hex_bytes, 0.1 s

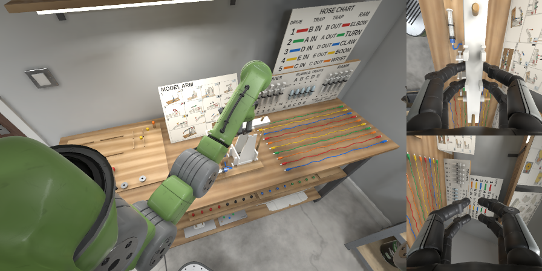R 538 272 386, -26 34 90, -22 -93 29, 13, tips 19 -15 147, 18 15 146, -18 15 146, -18 -15 147. L 130 518 497, -5 98 17, -29 -18 94, 23, tips 19 19 145, 18 -20 145, -18 -20 146, -18 19 145. Base. Head 29 49. Camera 774, 0 75 66, 100 0 0

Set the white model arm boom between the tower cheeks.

803802804800800800E498008008008008008008008008008008008007FD7F9803800800800EF7800800800800800800800800800800800800800800800800800
